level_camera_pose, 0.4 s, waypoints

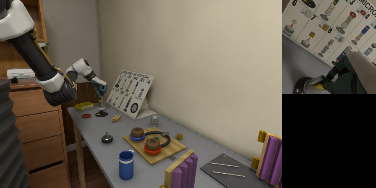R -256 273 947, 0 100 0, 83 0 56, 0, tips 15 43 124, 17 53 125, 7 45 63, -10 43 56, -22 41 51. Base. Camera 402, 0 26 97, 100 -2 0
R436568487500600500583500556000t500500500i500500500m500500500r500500500l500500500 B500500500

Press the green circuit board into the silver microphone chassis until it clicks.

R436566487500600500583500556000t500499500i500501500
